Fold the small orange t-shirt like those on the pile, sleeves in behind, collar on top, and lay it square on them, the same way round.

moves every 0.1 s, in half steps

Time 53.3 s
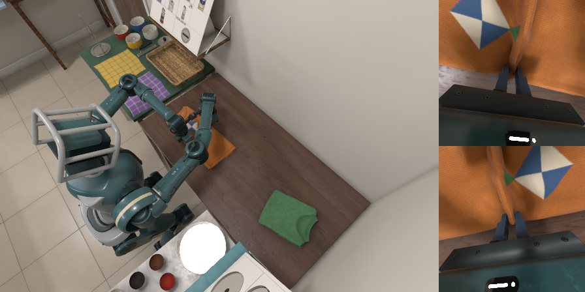C561 R470785436490599491434500575015e464723367 L445784412510599508566499425016e383717457

hold
hold
R500510500
R500510500500500500495 L500506500500500500495
R500508500500500500495 L500506500500500500495
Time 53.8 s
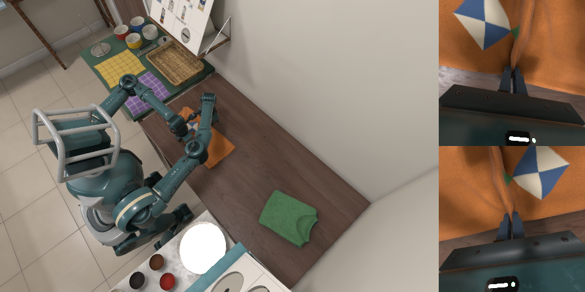C561 R470785436490599491434500575006e464723367 L445784412509599508566500425006e383717457

L501508503
hold
hold
R500510500500500500490
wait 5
R500504500 L499502502
R500496500 L499496502
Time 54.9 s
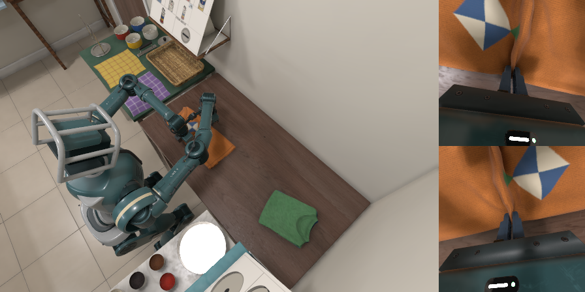C561 R470785436490599492434500575005e465723367 L445784412510599508566500425006e383717457

R500490500 L500488500
R501482498 L500482500
R501478498 L500478500
R500476500 L500476500
R498474499 L500474500
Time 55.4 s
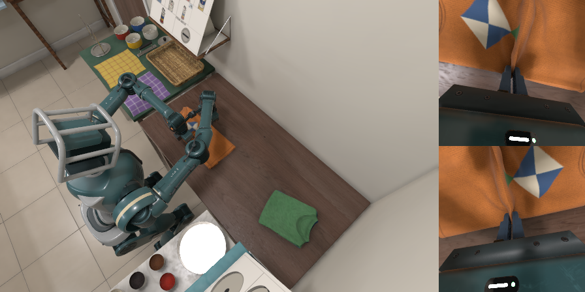C561 R470780436490599492434499575005e465720366 L444779413509599508566500425006e383715457

R498470499 L500472500
R501470498 L498470499
R500470500497500501500 L498468499
R498468499 L500468500
R498466499 L500468500
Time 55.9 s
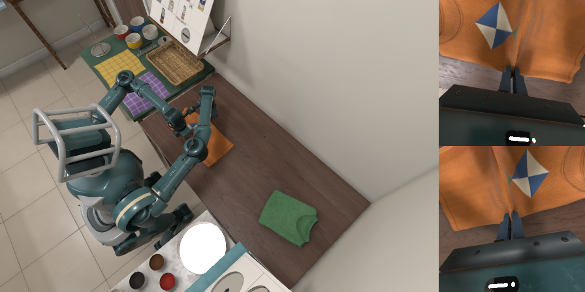C561 R470773436489599491434500575005e464716367 L444772412509599508566500425006e382711457

R499464497 L498466499
R501464498 L499466497
R501464498 L498464499500502500500
R499464497 L498464499
R498462499500502500500 L498464499
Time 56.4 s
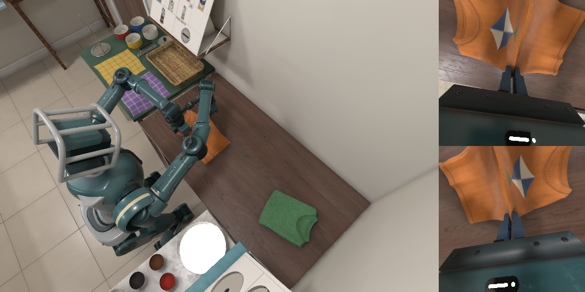C561 R470763435489599491434500575005e464711366 L444762412509599508566500425006e381706457

R499464497 L498464499
R499464497 L498464499
R499464497 L499466497500502500500
R499464497 L499466497
R499464497500502500500 L496464498500502500500
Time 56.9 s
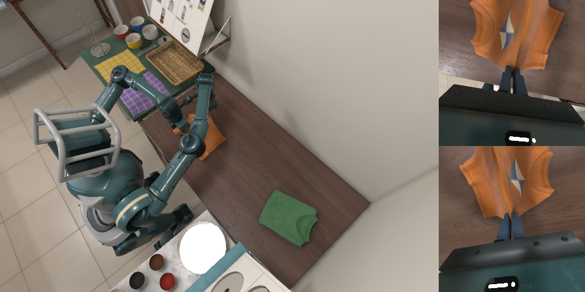C561 R470753435489599491435500576005e462707366 L444753412510599508565500424006e380702456

R497464496 L496466498
R497466496500502500500 L498466499500502500500
R500466496 L496466498
R500468496498502499500 L496466498500502500500
R498468495498502499500 L496468498500502500500
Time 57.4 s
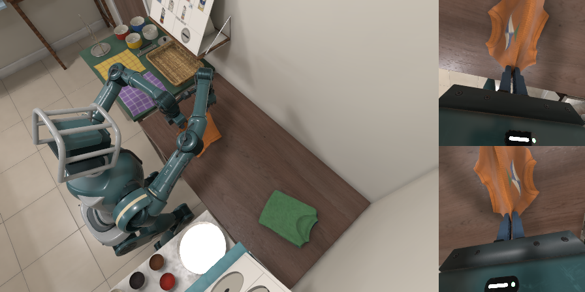C561 R469743434489599491436500577005e460702366 L443742411510599508564500423006e379697455

R498468495500502500500 L496470498500504500500
R500470496500504500500 L499472497
R500472496 L497472496499502502500
R497474496500502500500 L496474498499502502500
R498474495500502500500 L496476498500504500500
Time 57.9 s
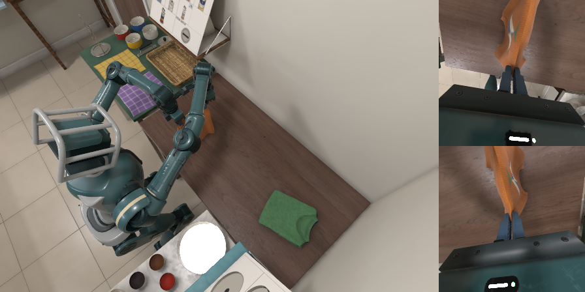C561 R469735433489599491438500579005e458699366 L442735411509599507562500422006e379694453

R500474496 L498476499
R500478496500502500500 L498478499500502500500
R500480496500504500500 L498480499500502500500
R500482496 L497482496
R500482496 L497484496500502500500
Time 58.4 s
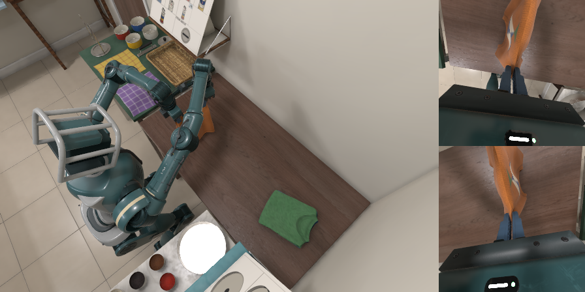C561 R469730431489599491440500580005e457696366 L441729411509599507560500420006e379692452

R499484497500502500500 L498486499
R499488497 L498488499500502500500
R499490497 L498490499
L500494500500502500500
hold
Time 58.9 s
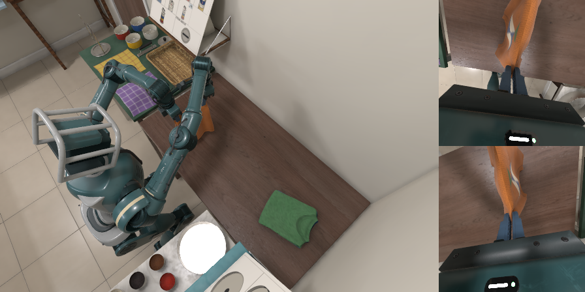C561 R469726431488599491441500580005e456694366 L441726410509599507559500419006e378690452

L500500500
hold
hold
hold
hold
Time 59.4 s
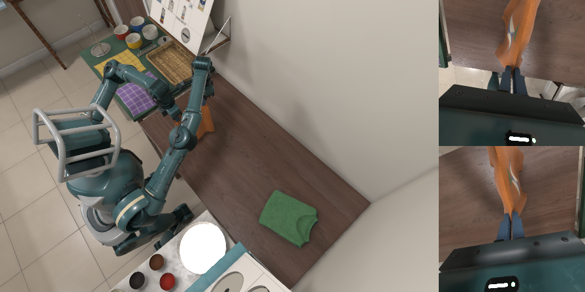C561 R469726431488599491441500580005e456694366 L441726410509599507559500419006e378690452

hold
hold
hold
hold
R502496496500504500500 L500496500500504500500
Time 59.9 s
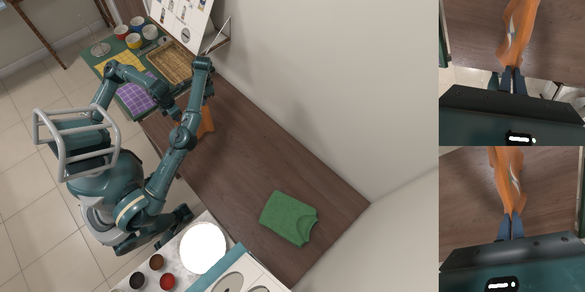C561 R469726431488599491441500580005e456694366 L441726410509599507559500419006e378690452

R505492496500508500500 L500492500500506500500
R505488494502510501500 L499488502502508501500e494484495
R505488491501510503500 L499488502502510501500e490478493
R507486490501512503500 L499488502502512501500e492480494
R506486492502512501500 L500486504502512501500e494484495
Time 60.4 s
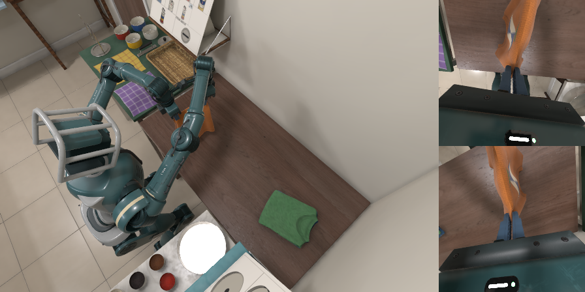C561 R470723429486599494449498586005e458693364 L441723411509599508551502414006e377687451

R507486490502514501500 L499486506502514501500
R508486489502514501500 L499486506502514501500
R507486490502516501500 L499486506504516502500e496492495
R507488490504516502500 L500486509504516502500e492484494
R507490490504518502500 L499488511504518502500e489482494
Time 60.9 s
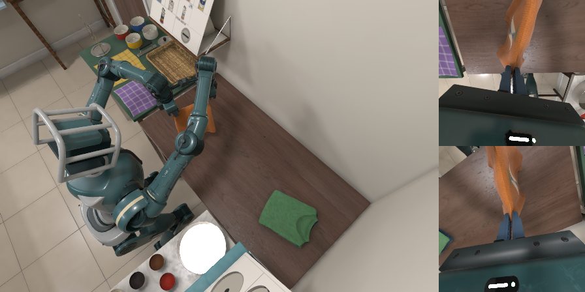C561 R473720426485599498461496592005e462691359 L440719413509599509539505408006e376684449

R509490491504518502500 L499490511504518502500e490488497
R508490493504520502500 L500492513504520502500
R508490493504520502500 L501492516504520502500
R509492496504522502500 L503492520504520502500
R511492497504522502500 L504492522504522502500e493492501
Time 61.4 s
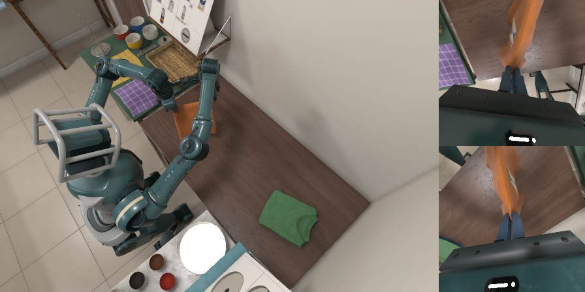C561 R475717425484599504477492597005e467690354 L441717416509599510523508403006e374683450

R511492497504522505500 L506492523505524503500e488484496
R513492498504524505500 L507492526506524501500e493490496
R514496499505524503500 L510494528506524501500
R513494500505524503500 L511494531505524503500
R513494500505524503500 L514494530505524503500
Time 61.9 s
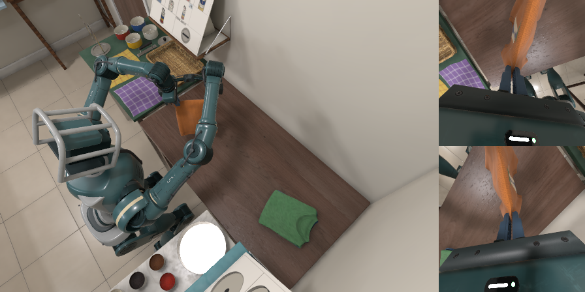C561 R478716424483598512499488599005e471689350 L443715424510599513501513401006e373682450

R512496502505524503500 L514496530506524501500
R512496502508524502500 L514498530508522502500
R510496503508524502500 L514498530508522502500
R512498504508522502500 L515498531508522502500
R510498507508522502500 L515498535506522501500
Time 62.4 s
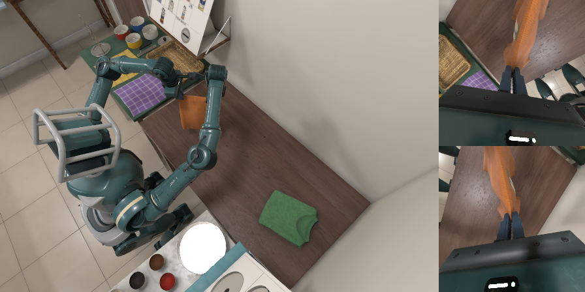C561 R481715425485596523522481596005e474689344 L447714433512598517478520404006e374683450

R509498509508522502500 L514498537507522499500
R507498513508520502500 L514498537509520500500
R508498515508520502500 L514498537509520500500
R507500517509520500500 L515500540509520500500
R507500517509520500500 L514500541509520500500
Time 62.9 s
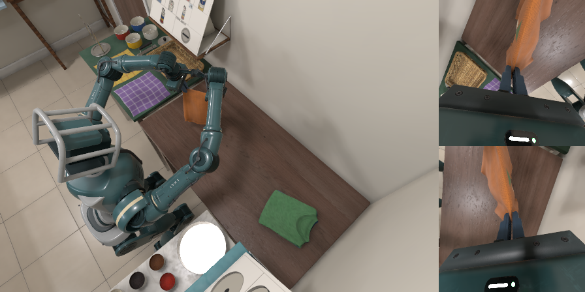C561 R483714428488594532538475589005e476690342 L451714442515596522462526411006e374685451

R506498519509518500500 L514498541509518500500
R505498521509518500500 L516498542510518498500
R505498521510518498500 L516500542510518498500
R505498521510518498500 L515500540510518498500
R505500521512518499500 L515498540510516498500
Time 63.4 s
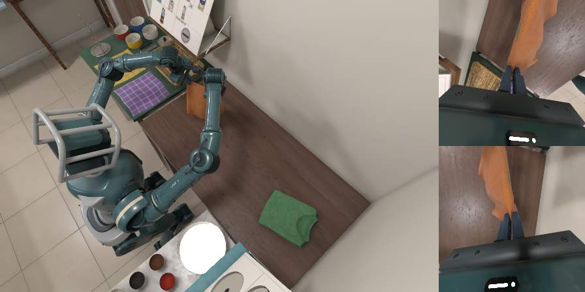C561 R485714434496591542553467578005e476690341 L456714454521594527447534423006e375687452

R504500522510518498500 L516500538510516498500
R503500520510516498500 L516500538508516497500
R501500519508516497500 L514500537509516496500
R504500518508516497500 L515500535509516496500
R502498522509514496500 L516500533508516497500
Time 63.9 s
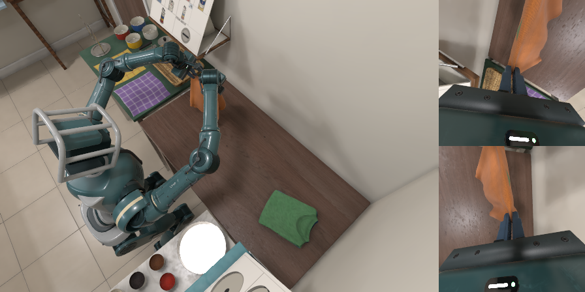C561 R486714440504587549563459566005e476689341 L461714464527591531437541434006e374688453

R503500520509514496500 L514500534508514497500
R501500519508514497500 L513500532509514496500
R501500519508514497500 L513500532507512495500
R501500519509514496500 L515500531507512495500
R501500519507512495500 L515500528506512497500
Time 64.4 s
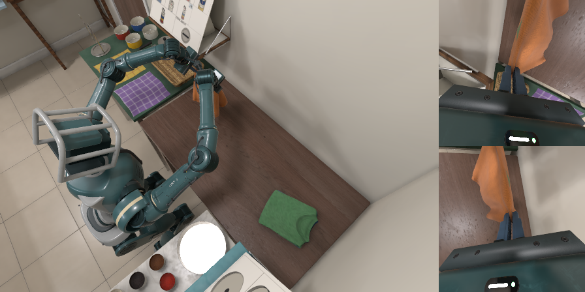C561 R486714444513583554569453556005e475688342 L464714471534588533432547444006e374691454

R501500519506510497500 L513498527506512497500
R502500517506510497500 L511498526507510495500
R503498515506510497500 L511500526507510495500
R501498514507510495500 L510500523506510497500
R501500516506510497500 L508500523505508496500
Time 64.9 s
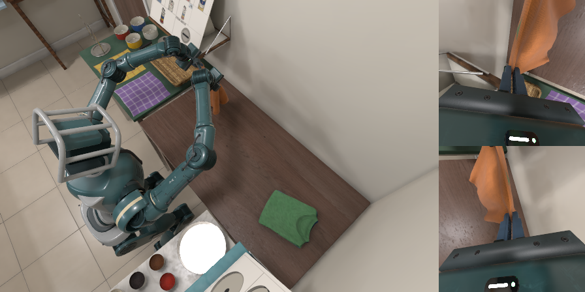C561 R487714449522579558572447545005e474688344 L468714479541584534429553455005e374692455

R501500514505508496500 L508500520505506496500
R500498513505506496500 L508500520504506497500
R501498512505506496500 L509500518504506497500
R502500510504506497500 L507500513504506497500
R503500508503506499500 L504500514504504497500
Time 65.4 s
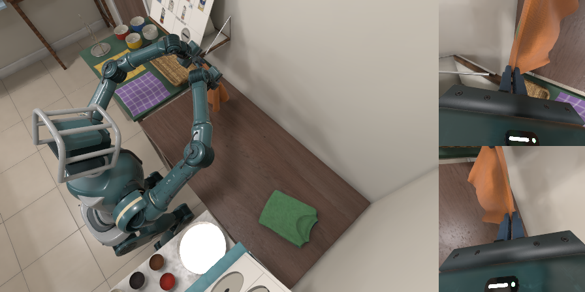C561 R487714453528576559572443540005e472687346 L470714482546582534428557460006e374694456

R502500505503504499500 L502502513
L501502512503500499500
hold
hold
hold
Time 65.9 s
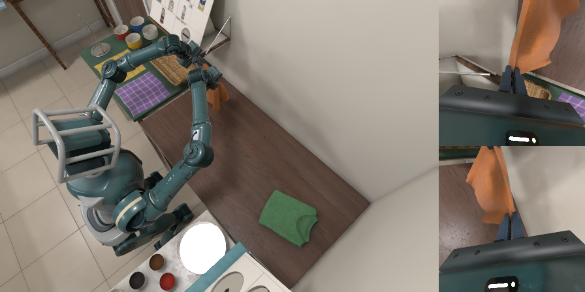C561 R487714453528576559572443538005e471687347 L470713482546581535428558461006e374694456

hold
R500502504
hold
hold
hold
hold
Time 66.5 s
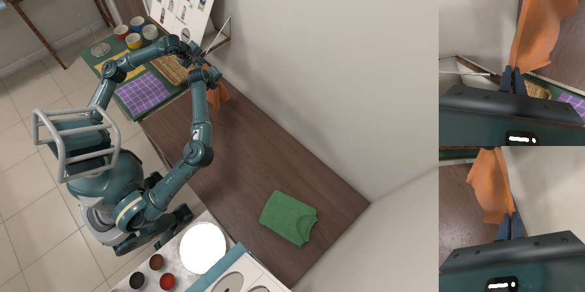C561 R487714453528576559572443538005e471687347 L470713482546582535428557461006e374694456

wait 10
L501504512500500500500
hold
hold
hold
R502502496 L502504505
R504502488 L503504499
R506502480 L505504491
R504502475e511488474 L507504483500502500500
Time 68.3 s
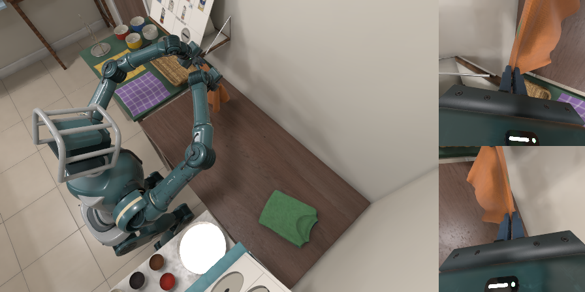C561 R487714451528575559572443538005e473687344 L470714482546581535428558461005e374694456

R504500471 L506502476
R502498470500502500500 L504500475500502500500
R503498472 L504500475
R502500474 L503500477
R503500477 L503500481
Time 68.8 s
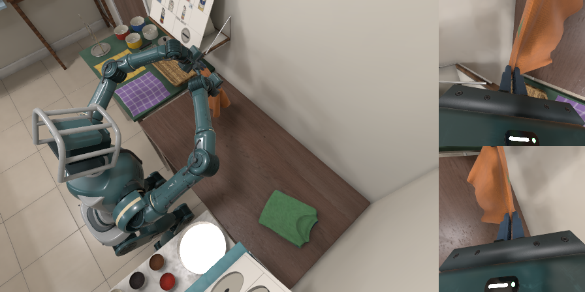C561 R488714444529575559573443538005e476685337 L472714475547581534428558462005e374693456

R503500481 L502500488502502501500
L501500494
hold
hold
hold
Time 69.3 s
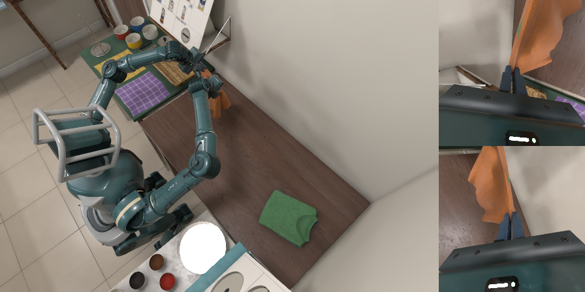C561 R488714442529576559573443538005e477684335 L472714473547581534427558463005e375693455

hold
hold
hold
hold
hold
hold
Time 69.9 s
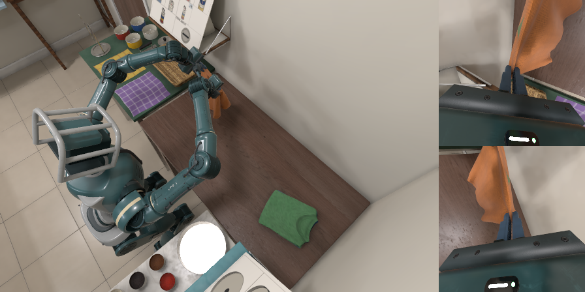C561 R488714442529576559573443538005e477684335 L472714473547581534427558463005e375693455

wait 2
B500500499
B500500493
B502499482
B503498469
B505497458
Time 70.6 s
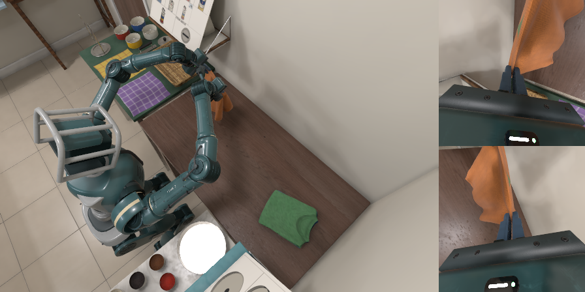C561 R493714436532576557574443534005e477684330 L479714468549581531425558467005e381693455

B506497449
B506497441
B507496433
L500500500 B508495428
B508495423
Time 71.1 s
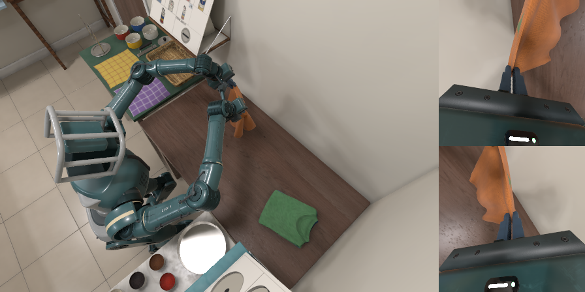C561 R513714409543575550580443519005e476684306 L506714444554581521420558482005e411693450

B508495421
B508495422
B508495422
B508495425
L500500500500500500490 B507496430
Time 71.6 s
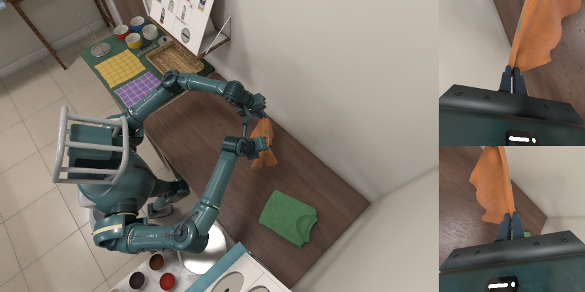C561 R532714365555576536582443495005e466684277 L535714400558582505418557506005e445693434

B507496437
B506497444
B505497454
B504498464
B503499475
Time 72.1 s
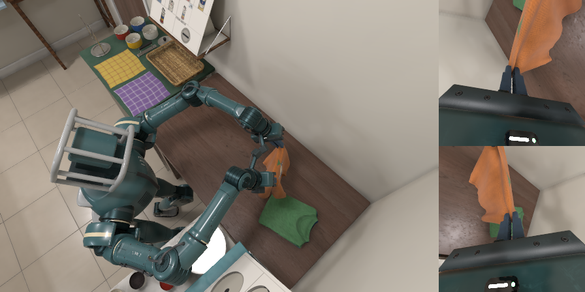C561 R537714329562575523579443477005e455684260 L548714363557582492422557524005e465693417

B501499487
hold
R498498499 L499498502
hold
hold
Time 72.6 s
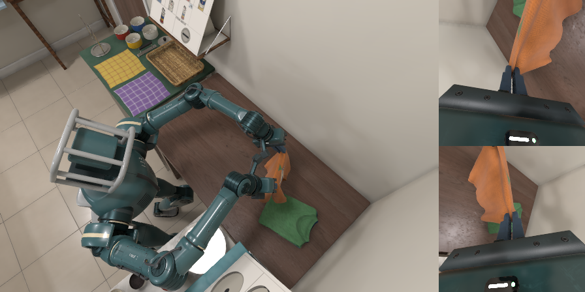C561 R537714325562576521578443475005e454684258 L549714359557582490422557525005e467693415

hold
R500500500 L500500500
hold
hold
hold
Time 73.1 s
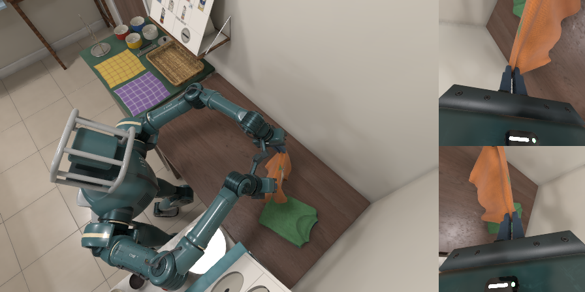C561 R537714325562576521578443475005e454684258 L549714359557582490422557525005e467693415

hold
hold
hold
hold
hold
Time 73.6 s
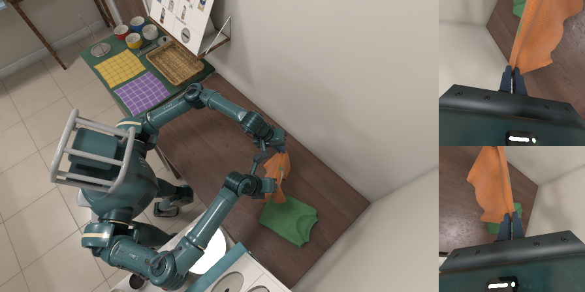C561 R537714325562576521578443475005e454684258 L549714359557582490422557525005e467693415

hold
hold
hold
hold
hold
